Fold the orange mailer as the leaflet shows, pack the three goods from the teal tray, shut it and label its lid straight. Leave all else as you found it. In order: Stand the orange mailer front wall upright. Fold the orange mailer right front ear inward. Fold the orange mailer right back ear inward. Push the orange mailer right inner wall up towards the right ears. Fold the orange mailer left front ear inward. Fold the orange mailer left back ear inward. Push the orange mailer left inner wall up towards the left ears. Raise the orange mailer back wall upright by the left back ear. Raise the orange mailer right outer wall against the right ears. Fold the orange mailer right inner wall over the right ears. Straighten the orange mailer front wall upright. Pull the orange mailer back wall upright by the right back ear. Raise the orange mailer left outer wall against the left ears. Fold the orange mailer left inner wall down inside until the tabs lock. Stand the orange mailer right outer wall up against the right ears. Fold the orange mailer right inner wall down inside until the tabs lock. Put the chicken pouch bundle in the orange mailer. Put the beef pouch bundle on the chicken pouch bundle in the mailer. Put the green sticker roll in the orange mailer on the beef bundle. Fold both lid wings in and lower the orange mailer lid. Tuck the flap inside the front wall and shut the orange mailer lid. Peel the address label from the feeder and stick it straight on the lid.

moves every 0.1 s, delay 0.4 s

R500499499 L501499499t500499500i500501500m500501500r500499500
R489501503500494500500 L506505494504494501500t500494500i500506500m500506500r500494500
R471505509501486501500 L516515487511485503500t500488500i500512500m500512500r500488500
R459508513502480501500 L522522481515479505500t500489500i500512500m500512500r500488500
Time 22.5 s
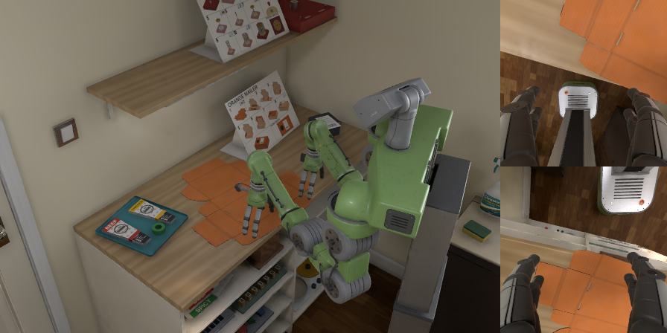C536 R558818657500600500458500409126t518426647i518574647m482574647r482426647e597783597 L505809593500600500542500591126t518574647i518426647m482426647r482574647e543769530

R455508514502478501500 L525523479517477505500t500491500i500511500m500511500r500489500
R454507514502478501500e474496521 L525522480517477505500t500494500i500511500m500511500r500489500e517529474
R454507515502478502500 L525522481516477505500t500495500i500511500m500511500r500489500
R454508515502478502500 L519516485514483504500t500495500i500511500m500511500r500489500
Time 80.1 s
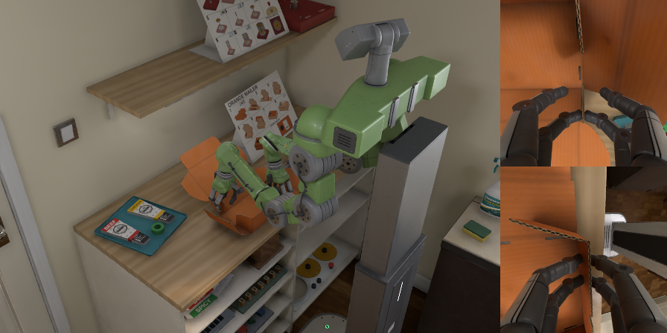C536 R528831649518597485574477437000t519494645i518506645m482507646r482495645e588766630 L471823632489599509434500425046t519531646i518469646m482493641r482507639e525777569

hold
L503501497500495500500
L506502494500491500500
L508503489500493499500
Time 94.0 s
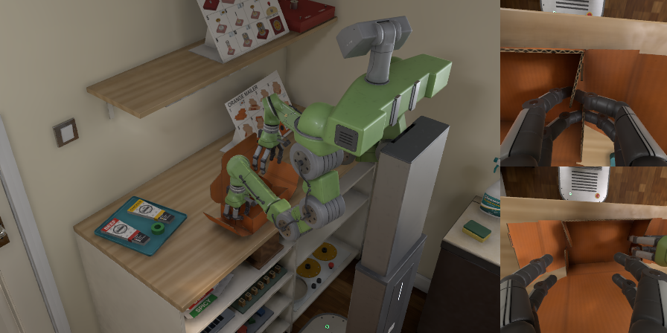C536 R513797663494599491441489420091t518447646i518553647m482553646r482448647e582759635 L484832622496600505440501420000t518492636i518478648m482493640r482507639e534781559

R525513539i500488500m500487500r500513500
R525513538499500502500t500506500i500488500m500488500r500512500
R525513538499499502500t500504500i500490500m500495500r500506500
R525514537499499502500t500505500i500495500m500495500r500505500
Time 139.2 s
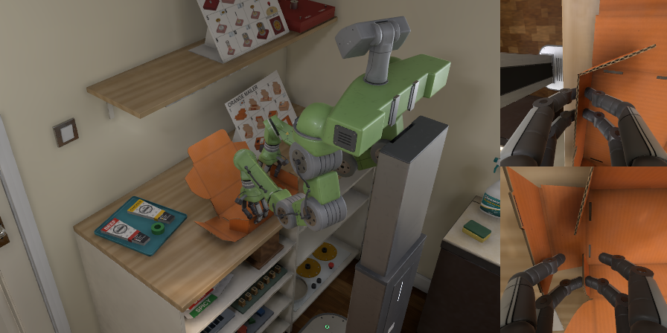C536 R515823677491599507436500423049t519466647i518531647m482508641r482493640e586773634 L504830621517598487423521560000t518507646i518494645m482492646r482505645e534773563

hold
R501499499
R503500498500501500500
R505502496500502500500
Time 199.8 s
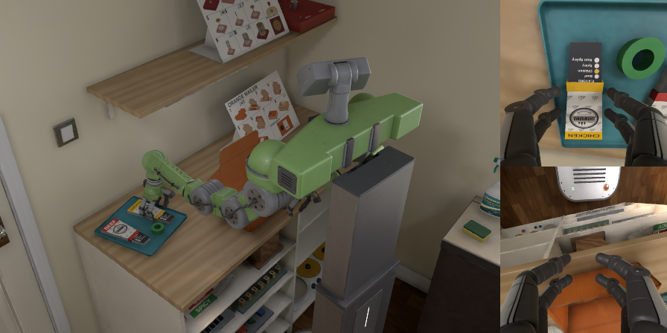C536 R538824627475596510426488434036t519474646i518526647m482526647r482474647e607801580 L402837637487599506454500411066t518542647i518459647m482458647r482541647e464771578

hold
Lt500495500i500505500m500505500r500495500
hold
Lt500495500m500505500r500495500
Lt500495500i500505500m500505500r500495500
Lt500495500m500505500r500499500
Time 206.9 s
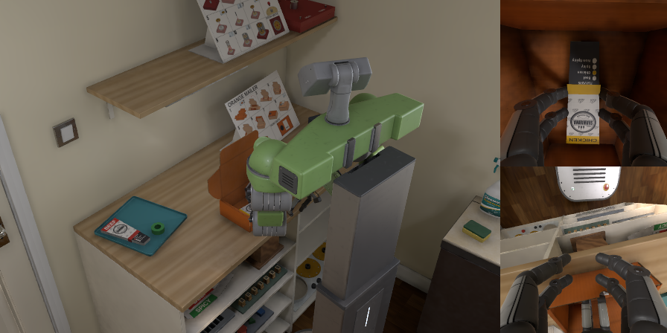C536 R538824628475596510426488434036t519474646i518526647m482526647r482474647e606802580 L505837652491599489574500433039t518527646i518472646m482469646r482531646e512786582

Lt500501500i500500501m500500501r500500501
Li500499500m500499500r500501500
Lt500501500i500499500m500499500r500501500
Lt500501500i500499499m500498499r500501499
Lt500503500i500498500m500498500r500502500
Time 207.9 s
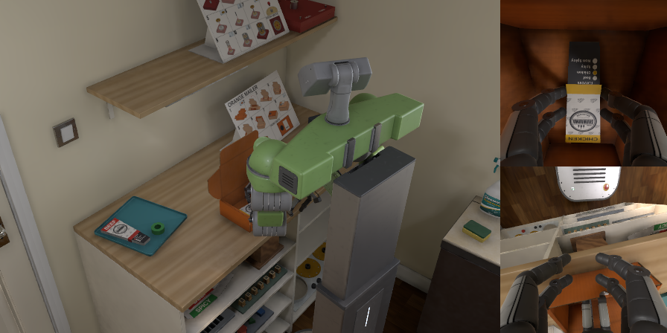C536 R538824628475596510426488434036t519474646i518526647m482526647r482474647e606802580 L505837652491599489574500433048t518532646i518468646m482465646r482535646e512786582

hold
L499481499
L499453499
L499444498500501500500
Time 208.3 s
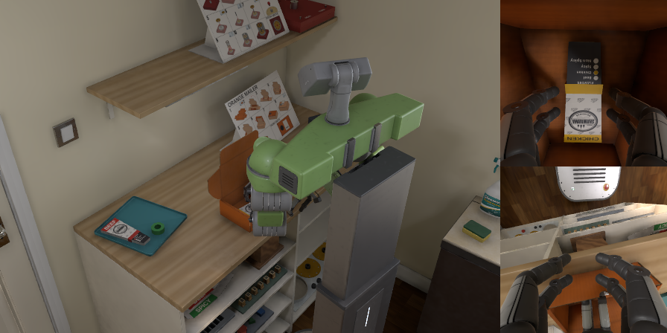C536 R538824628475596510426488434036t519474646i518526647m482526647r482474647e606802580 L505837652491599489574500433074t518545646i518455646m482455647r482545647e512786582

L499458496500502500500
L493476489499504500500
Re500501500 L485488480499507500500e495488483
Re500502500 L474493469499508501500e492491470
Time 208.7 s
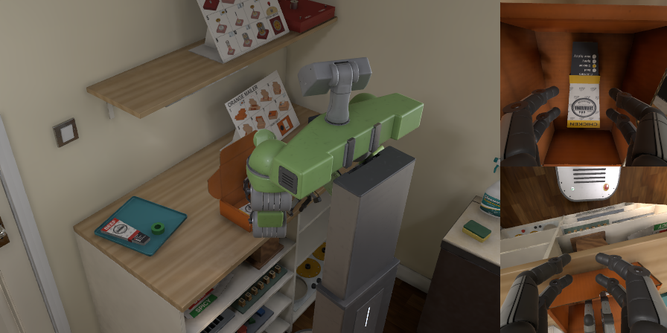C536 R538824628475596510426488434036t519474646i518526647m482526647r482474647e606802580 L505823652491599490574500433074t518545646i518455646m482455647r482545647e512779583

L465495458500508501500
L457495449500508500500
L452496443499508500500
L447496441499508501500
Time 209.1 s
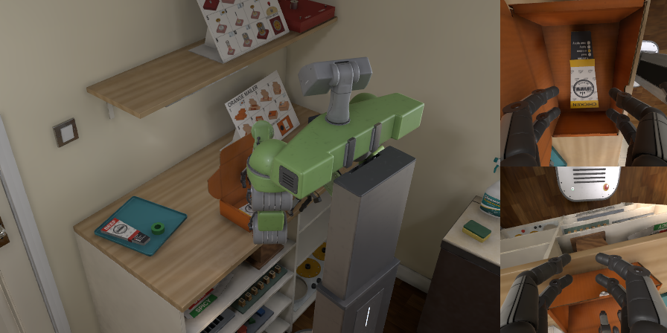C536 R538824628475596510426487434036t519474646i518526647m482526647r482474647e606802580 L499816645489599490568500426074t518545646i518455646m482455647r482545647e510774576

L443497440499507501500
L440498441499507501500
L440499444498508501500e495506471
L441499450498508501500
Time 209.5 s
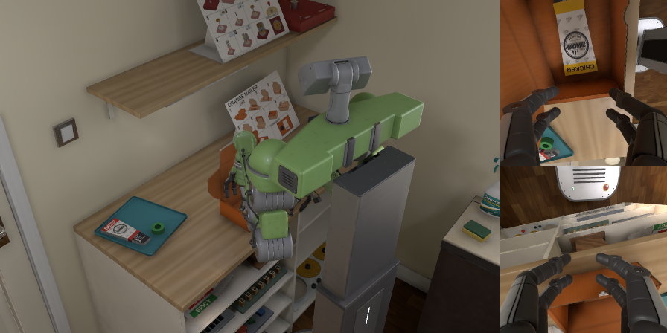C536 R538824627475596510426487434036t519474646i518526647m482526647r482474647e606802580 L480814622488599493559501419074t518545646i518455646m482455647r482545647e506775556

L444499458499508501500
L448499470499508501500
L453499482499508501500
L458505497500512505500
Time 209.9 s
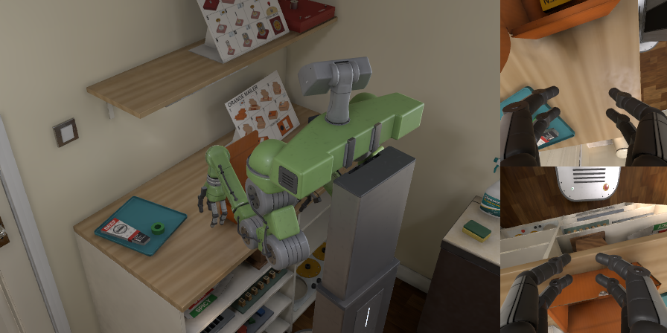C536 R538824627475596510426488434036t519474646i518526647m482526647r482474647e606803581 L456814599488599494549500413074t518545646i518455646m482455647r482545647e504778543

L461513510502517511500
L461524520503522515500e494524504
Re503496498 L458532525504524517500e495526503
L455529526503525513500e488518507
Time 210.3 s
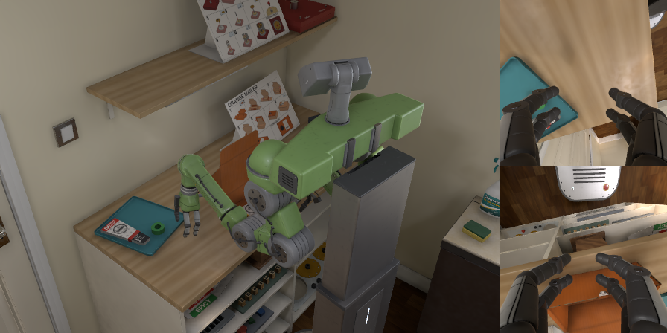C536 R538824627475596510426488434036t519474646i518526647m482526647r482474647e606803581 L436814591485599495537501407074t518545646i518455646m482455647r482545647e498778544

L454516523501526506500
L452506517497526498500
L450500511494526492500
L450497504492525489500
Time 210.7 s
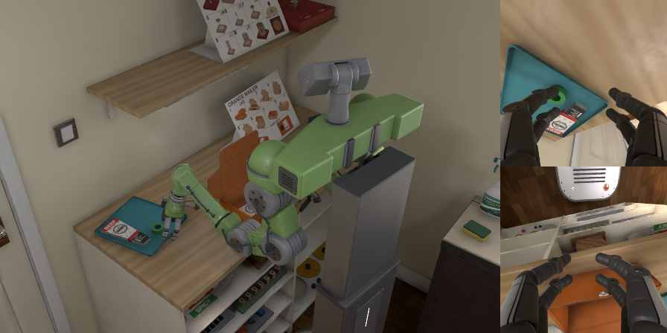C536 R538824627475596510426488434036t519474646i518526647m482526647r482474647e606802580 L420824599468595505509508401074t518545646i518455646m482455647r482545647e495786546

L451495499491524488500
L460494497493520490500
L478494497497511495500
hold
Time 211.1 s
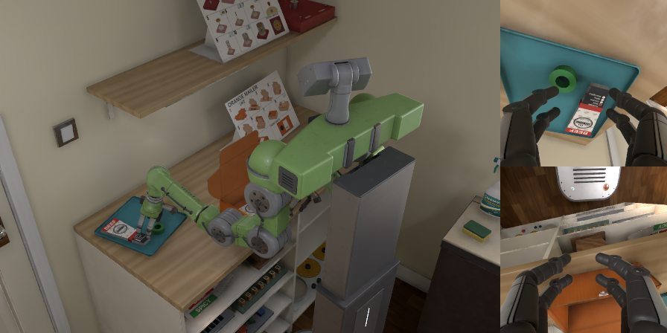C536 R538824628475596510426488434036t519474646i518526647m482526647r482474647e607802580 L398827605480598509468502405074t518545646i518455646m482455647r482545647e473778556

hold
hold
hold
hold
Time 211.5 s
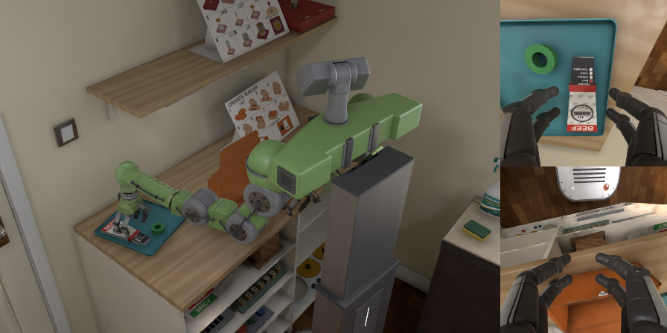C536 R538824627475596510426488434036t519474646i518526647m482526647r482474647e607802580 L387826604491599505452500412074t518545646i518455646m482455647r482545647e460767561

L501500502
hold
hold
hold
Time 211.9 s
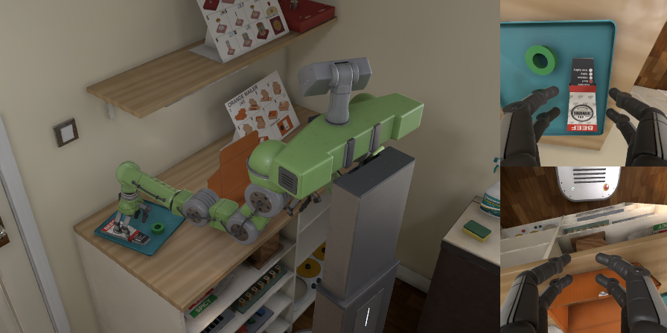C536 R538824627475596510426488434036t519474646i518526647m482526647r482474647e607802580 L387826604490599505452500412074t518545646i518455646m482455647r482545647e460767561

L494508504t500497500i500503500m500503500r500497500
L488518509t500495500i500507500m500506500r500494500
L489524508t500497500i500502500m500502500r500498500
L494525504500500500500t500496500i500506500m500506500r500494500
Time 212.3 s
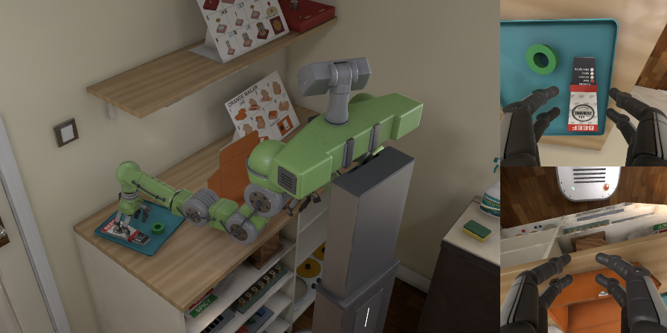C536 R538824627475596510426488434036t519474646i518526647m482526647r482474647e607802580 L387826604490599505452500412074t518545646i518455646m482455647r482545647e460767561

L499520501t500501500i500499500m500499500r500501500
L501511500m500499500
L502504499
L502502499
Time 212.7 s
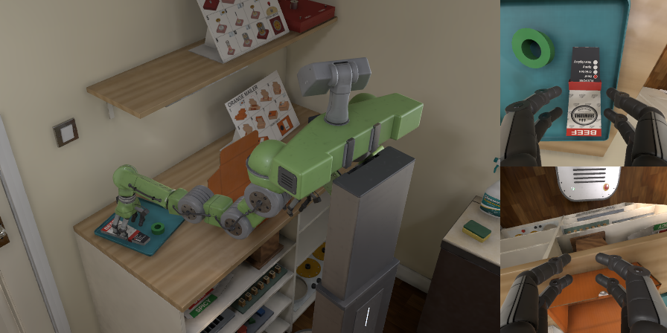C536 R538824628475596510426488434036t519474646i518526647m482526647r482474647e607802580 L383834607491599505452500412066t518541646i518459646m482458647r482541647e456767564

Li500497501
hold
Lt500497501i500502501m500503500r500497500
Lt500495501i500505501m500505500r500495500
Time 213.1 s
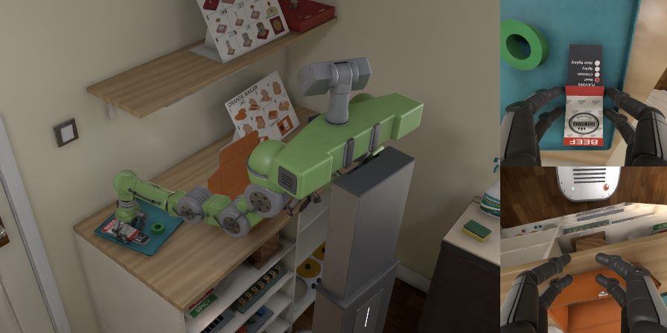C536 R538824627475596510426488434036t519474646i518526647m482526647r482474647e607802580 L383838607490599506452500412066t518542646i518460646m482458647r482542647e455768564

Lt500495500i500505500
Lt500495500i500505500m500505500r500495500
Lt500495500i500505500m500505500r500495500
Lt500495500i500505500m500501500r500500499
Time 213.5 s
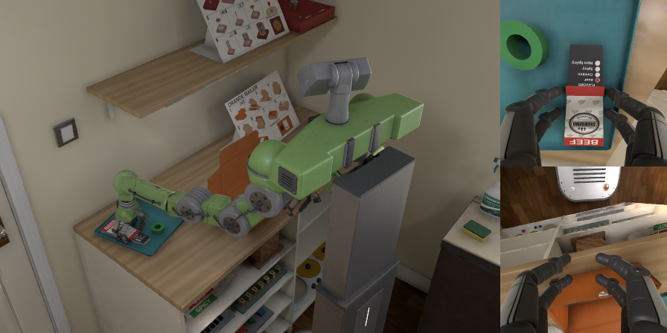C536 R538824627475596510426488434036t519474646i518526647m482526647r482474647e607802580 L383838607491599506452501412064t518541647i518460646m482459647r482541647e455768564

Lt500495500i500505500
Lt500495500i500505500
Lt500495500i500505500
Lt500499500i500505500r500500501
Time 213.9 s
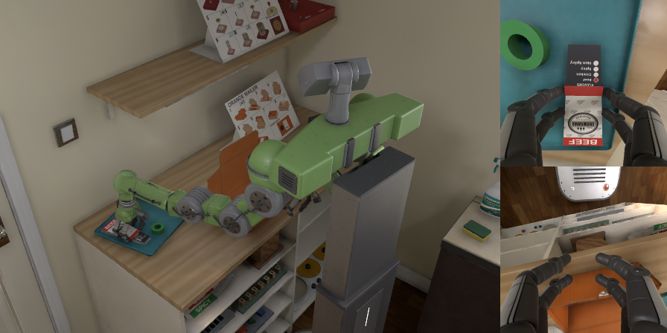C536 R538824627475596510426488434036t519474646i518526647m482526647r482474647e607802580 L383838607491599506452500412056t518534647i518463646m482463647r482537647e455768564

Li500505500
Lt500497499i500503499m500503499r500497500
Lt500490498i500510498m500512498r500488498
Lt500485496i500517496m500519496r500481496
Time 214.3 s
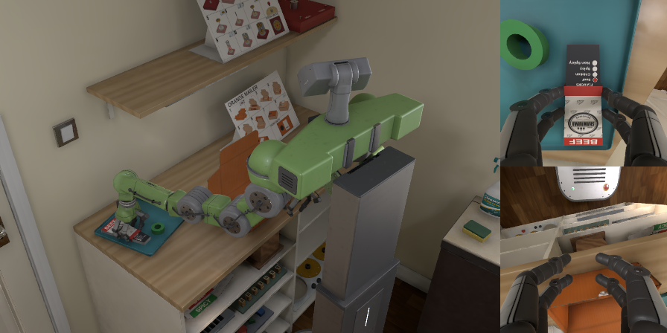C536 R538824627475596510426488434036t519474646i518526647m482526647r482474647e607802580 L383838607490599505452500412050t518532647i518466646m482463647r482538647e455768564

L501501499t500484496i500520496m500521496r500480496
L503494498
L504485498i500519496
L504474497
L506469497
L505478498
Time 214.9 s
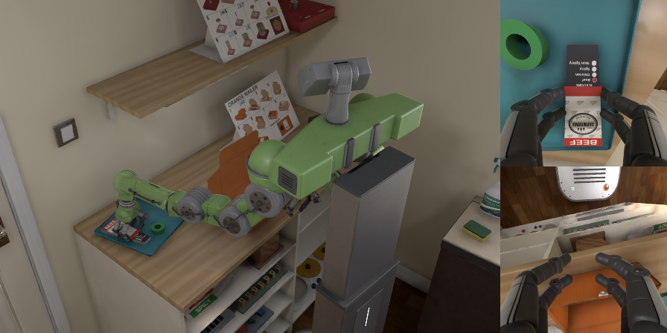C536 R538824627475596510426488434036t519474646i518526647m482526647r482474647e607802580 L383838607491599505452500412043t518528646i518469646m482466646r482533646e455768564

L503490499
hold
hold
hold
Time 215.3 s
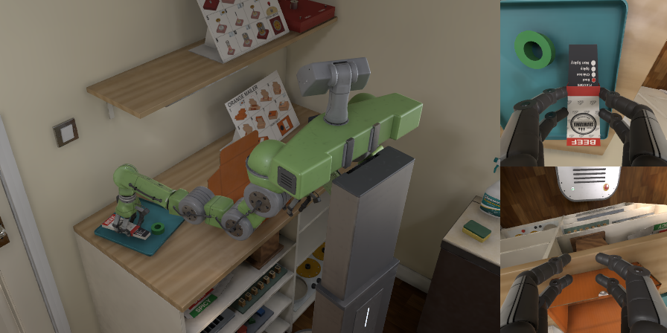C536 R538824627475596510426488434036t519474646i518526647m482526647r482474647e607802580 L385828606490599506452500412039t518527646i518472646m482469646r482532646e457767563

hold
hold
L502498498
hold
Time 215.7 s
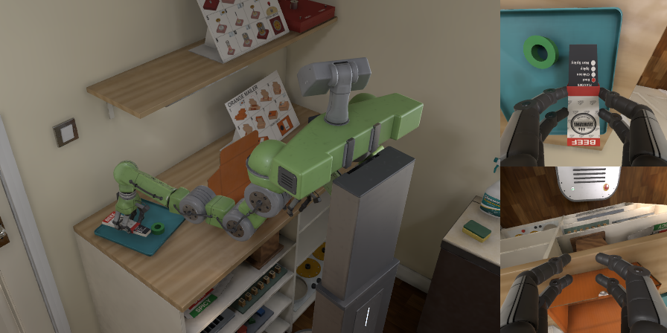C536 R538824627475596510426488434036t519474646i518526647m482526647r482474647e607802580 L385827606491599505452500412039t518527646i518472646m482469646r482531646e457766563

hold
L501499500
hold
L514495494499506501500
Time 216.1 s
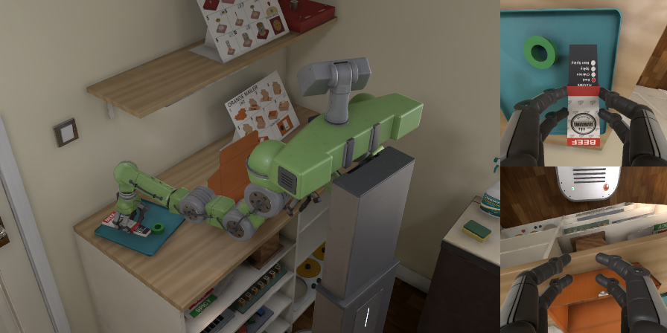C536 R538824627475596510426488434036t519474646i518526647m482526647r482474647e607802580 L385827606490599505452500412039t518527646i518472646m482469646r482531646e457766563

Re499501500 L536487485496518501500e531509486
Re499502501 L555482478494527501500e545509480
L561479478493531501500
L562482481493531501500
L560483484493531501500
L558486487493531501500e542506480
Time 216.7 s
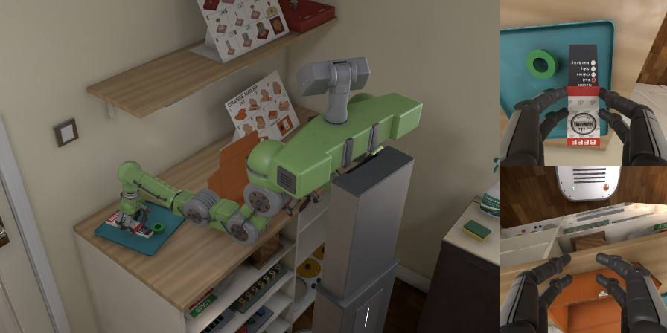C536 R538824628475596510426488434036t519474646i518526647m482526647r482474647e607802580 L391825603490599504443498418039t518527646i518472646m482469646r482531646e463769560

L557487489493531500500e539509481
L557489490492530500500e536509481
L557491492492530500500e534507480
Re503495498 L557494494494529501500e532510478
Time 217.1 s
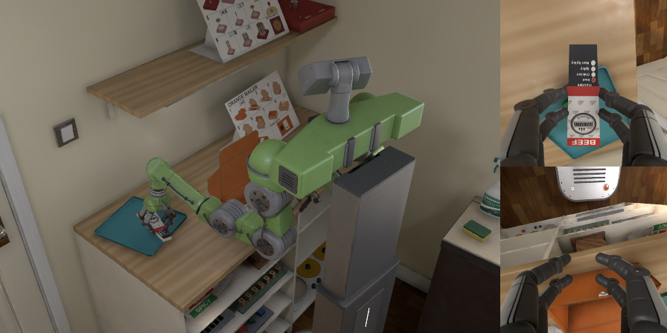C536 R538824627475596510426488434036t519474646i518526647m482526647r482474647e606802580 L419817595487599499411488456039t518527646i518472646m482469646r482531646e489772549

L556496495497526502500e530514475
L557498497502520503500e529516470
Re501499499 L561501501507514504500e527520463
L565501506510509505500
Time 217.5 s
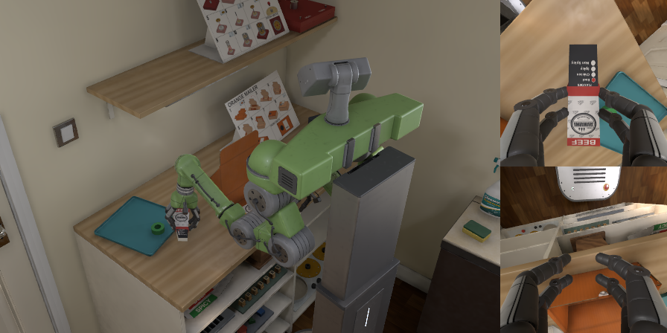C536 R538824628475596510426488434036t519474646i518526647m482526647r482474647e606803581 L439813592485599496401485493039t518527646i518472646m482469646r482531646e500775542

L568501511512507505500
L567501516512507505500
L563501522513508505500
L555501528513508505500
